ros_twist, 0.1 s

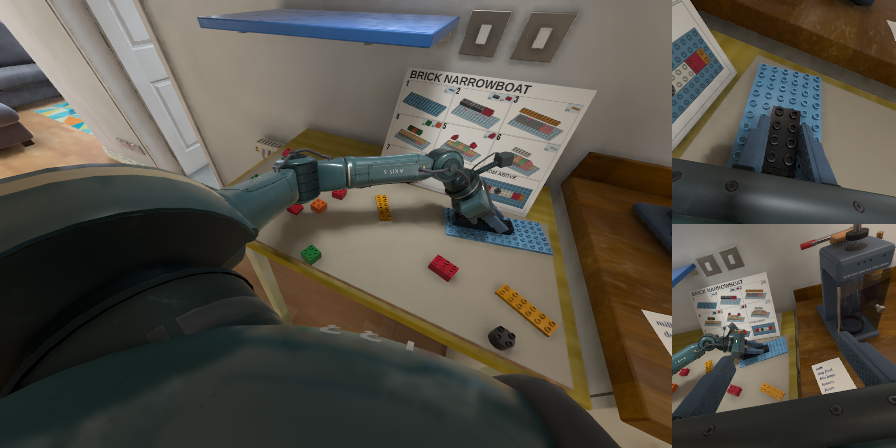R 346 -274 387, 87 33 -38, 34 -94 -5, 110. L 615 4 42, 35 -72 -60, -90 -43 -1, 30. Base. Head 41 47. Camera 89 53 422, 51 45 -73, 66 -75 0

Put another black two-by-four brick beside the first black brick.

right_twist: {linear: {x: 0.000, y: 0.000, z: 0.000}, angular: {x: 0.00, y: 0.00, z: 0.00}}
right_gripper: {position: 0.110}
left_twist: {linear: {x: -0.001, y: 0.001, z: 0.015}, angular: {x: -0.03, y: -0.03, z: 0.00}}
left_gripper: {position: 0.046}
cmd_vel: {linear: {x: 0.000, y: 0.000}, angular: {z: 0.00}}
head: {pan: 0.00, tilt: 0.00}
